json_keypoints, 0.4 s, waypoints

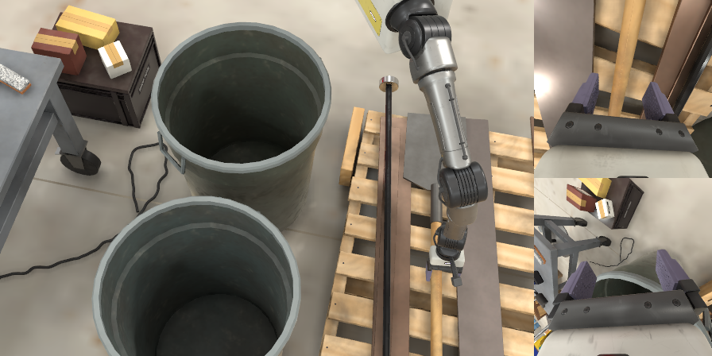R 406 -293 711, 46 -34 -82, -89 -11 -45, 94. L 63 633 231, 14 29 -95, 90 -44 0, 69. Base. Camera 770 1201 2274, -14 -46 -88, -94 34 -3
{"right": {"points": [350.7, -251.9, 809.2, 456.1, -286.9, 736.3, 355.0, -299.6, 685.3]}, "left": {"points": [46.6, 598.5, 345.0, 103.4, 613.4, 231.2, 23.3, 652.1, 231.2]}, "base": [0.0, 0.0, 0.000]}

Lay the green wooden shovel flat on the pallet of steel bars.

{"right": {"points": [350.3, -251.8, 808.9, 455.6, -286.8, 735.9, 354.4, -299.5, 685.0]}, "left": {"points": [40.7, 588.2, 433.9, 103.7, 614.0, 325.4, 23.1, 653.7, 325.2]}, "base": [-0.1, -0.1, 0.000]}
